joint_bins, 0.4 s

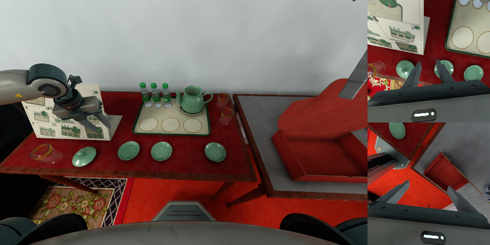R joints 154 61 -132 106 -57 115 7, 412 -463 406, -24 -13 -96, 50 -87 0, 128. L joints 114 71 -114 132 -95 81 77, 472 374 152, 16 4 -99, 29 -96 1, 50. Torso joints 650. Base. Head 0 50. Camera 131 0 591, 64 0 -77, 0 -100 0

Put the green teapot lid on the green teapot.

128 128 128 128 128 128 128 255 127 191 131 132 117 133 37 98 128 128 128 128 128 128
